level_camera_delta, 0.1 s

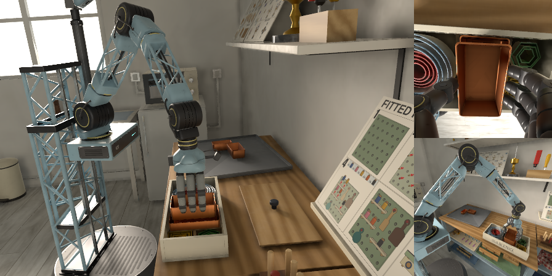R -77 489 911, 1 100 -2, 5 -2 -100, 81, tips 0 -55 176, 30 49 178, 0 49 178, -30 49 178. Camera 604, -2 30 95, 100 6 0

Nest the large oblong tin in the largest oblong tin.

R500527501500500500485t500513499i500494500m500493499r500493499
